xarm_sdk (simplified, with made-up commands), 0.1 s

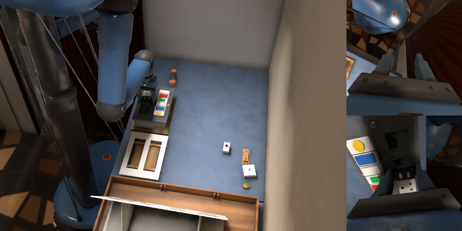R 213 -119 899, 0 0 -100, -69 72 0, 53. L 215 223 948, 0 0 -100, 36 93 0, 53. Base. Camera -441 -1192 2214, 39 53 -75, 80 -60 0
right.set_servo_cartesian([213.5, -119.2, 899.0, -180.0, 0.0, -136.4])
right.set_gripper_position(478)
left.set_servo_cartesian([215.3, 222.5, 947.6, -180.0, -0.3, 158.9])
left.set_gripper_position(477)
base.move(0.0, 0.0, 0.0)

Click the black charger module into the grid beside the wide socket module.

right.set_servo_cartesian([213.9, -122.0, 907.1, -180.0, 0.0, -136.9])
right.set_gripper_position(532)
left.set_servo_cartesian([215.4, 222.5, 947.6, -180.0, -0.3, 158.9])
